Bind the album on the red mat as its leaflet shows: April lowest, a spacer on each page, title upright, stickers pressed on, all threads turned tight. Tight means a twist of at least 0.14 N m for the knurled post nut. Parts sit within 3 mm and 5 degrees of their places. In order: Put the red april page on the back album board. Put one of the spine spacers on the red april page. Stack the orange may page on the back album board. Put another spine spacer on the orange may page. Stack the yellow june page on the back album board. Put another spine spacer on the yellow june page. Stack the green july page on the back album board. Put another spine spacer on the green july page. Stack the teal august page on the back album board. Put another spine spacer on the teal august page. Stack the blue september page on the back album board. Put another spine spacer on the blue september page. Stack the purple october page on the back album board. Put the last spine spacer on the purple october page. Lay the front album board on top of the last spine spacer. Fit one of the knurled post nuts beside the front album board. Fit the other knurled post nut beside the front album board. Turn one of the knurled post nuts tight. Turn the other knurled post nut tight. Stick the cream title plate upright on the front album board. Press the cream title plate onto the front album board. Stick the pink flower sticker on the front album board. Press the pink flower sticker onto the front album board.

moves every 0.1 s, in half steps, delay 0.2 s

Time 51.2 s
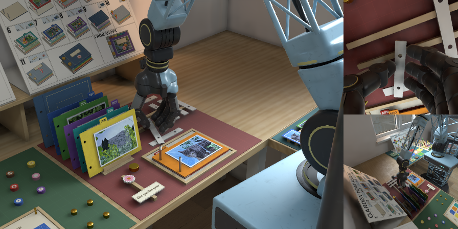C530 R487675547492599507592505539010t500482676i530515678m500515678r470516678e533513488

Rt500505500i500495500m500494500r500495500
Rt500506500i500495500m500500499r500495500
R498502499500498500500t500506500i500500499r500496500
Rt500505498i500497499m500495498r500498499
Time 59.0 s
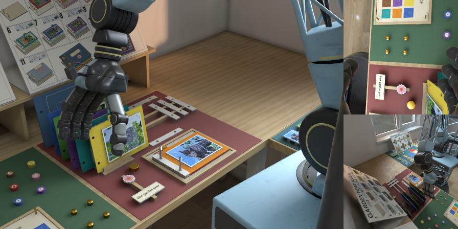C530 R458645478484588456430521568138t500418676i530579678m500579678r470580678e547504478

R490440507t500506500i500495500m500494500r500495500
R510434531t500509500i500492500m500491500r500492500
R539452559498502504500t500511500i500490500m500489500r500490500
R559470583489510515500i500489500m500489500r500489500e543488497
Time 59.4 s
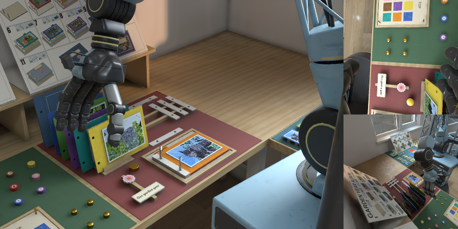C530 R458636480484589457430521568128t500423676i530575678m500574678r470575678e551502475

R567484591482516525500t500507500i500488500m500489500r500489500e541494512
R567496595477518531500t500506500i500488500m500489500r500488500e528500521
R567504595476520535500t500506500i500488500m500489500r500488500e517508536
R565506595474522539500t500507500i500489500m500488500r500488500
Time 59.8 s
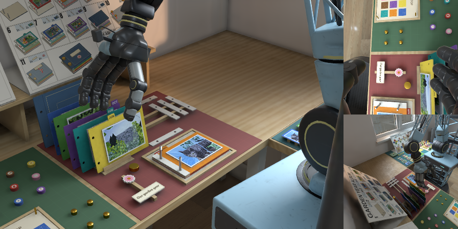C530 R468631495471582451432518571108t500431676i530563678m500562678r470563678e558500474

R564506596473524541500t500509500i500489500m500488500r500489500
R566512597473524541500t500510500i500489500m500488500r500489500
R562520591471524542500t500510500i500488500m500488500r500488500
R549536572471524540500t500510500i500488500m500488500r500488500
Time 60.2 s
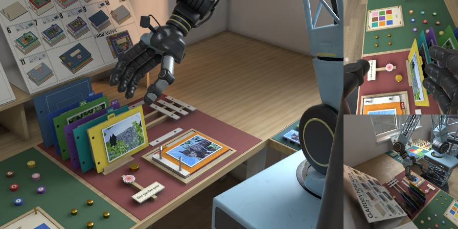C530 R480631514443561445440514579087t500438676i530549678m500549678r470550678e562503485

R535552550475522537500t500510500i500488500m500488500r500488500e505566622
R521564531479520532500t500510500i500490500m500495500r500490500e499576620
R509572515481516529500t500511500i500495500m500495500r500495500e499582616
R501578503482514525500t500512500i500496500m500497500r500496500e490588607
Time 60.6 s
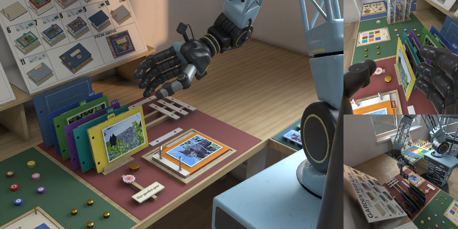C530 R489640528420530448450514585060t500451676i530534678m500534678r470534678e565517514

R495578496484514521500t500512500i500498500e484594600
R492576492487512520500t500503500i500498500r500498500e478594589
R496566494488510517500t500510498i500494499m500493499r500494499e482586575
R496540494493506510500t500502500i500500501m500499500r500499500e488554543
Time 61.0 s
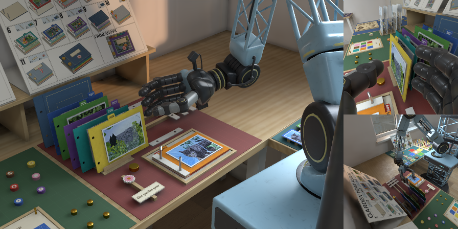C530 R489655529412510454456516588046t500462676i530531678m500531678r470531678e562536535

Rt500502500i500501500
Rt500502500r500503500
R500500500t500502500r500502500
Ri500503500m500503500r500503500
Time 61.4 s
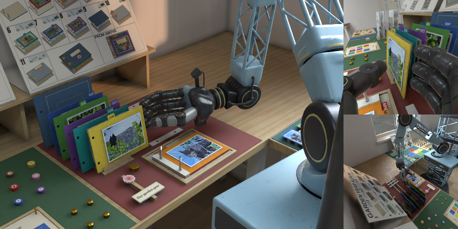C530 R488659528410505456457516589041t500465676i530530678m500529678r470529678e561543540

Rt500514500i500504500m500505500r500504500
Rt500519497i500504500r500504500
Rt500519497
Rt500519495
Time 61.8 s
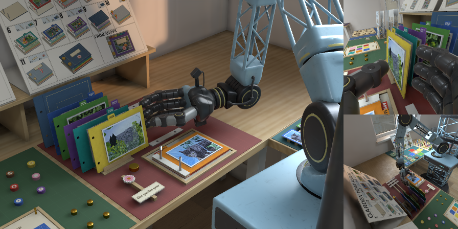C530 R488660528410505456457516589035t500475675i530533678m500534678r470533678e561543540

Rt500518495
hold
hold
hold
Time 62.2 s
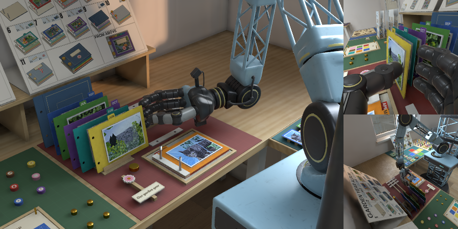C530 R488660528410505456457516589016t500496670i530535678m500535678r470534678e561542540

hold
R486500487498500499500
R474500475497500497500
R466500472
R473500477
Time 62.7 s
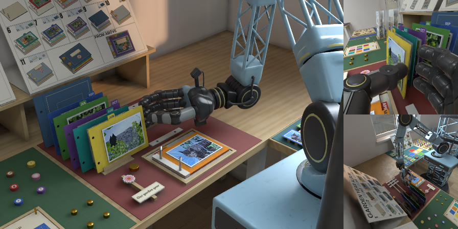C530 R486660526410505456457517589013t500499669i530535678m500535678r470534678e559542540

R485500489
hold
hold
R500500500
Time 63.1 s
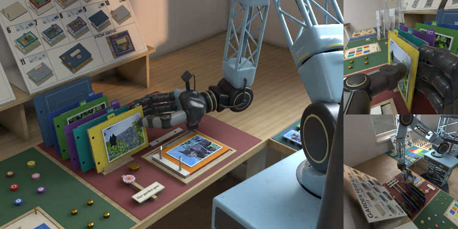C530 R482660523410506456458518589013t500499669i530535678m500535678r470534678e557542539

hold
Rt500508495i500494502m500494502r500494502
Ri500486497m500486497r500486497
Rt500507495i500486496m500486496r500486496
Rt500506496i500486496m500486496r500486496
Rt500507496i500486495m500486495r500486495
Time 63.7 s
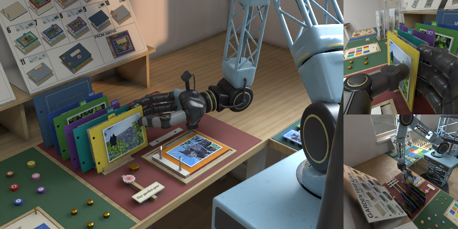C530 R482660523410506456458518589000t500504667i530527678m500527677r470527678e557542539

Rt500508496
Rt500510496m500487495r500487495
Rt500512495
Rt500513495
Rt500513495
hold
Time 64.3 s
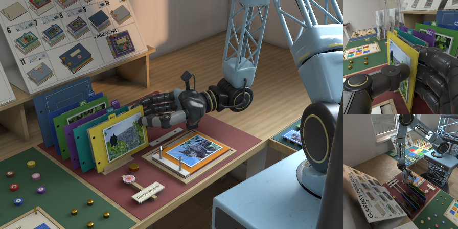C530 R482660523410506456458518589000t500504667i530524677m500524676r470525677e557542539

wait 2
R509480509
R521462522
R545466546
R565486566e521496503
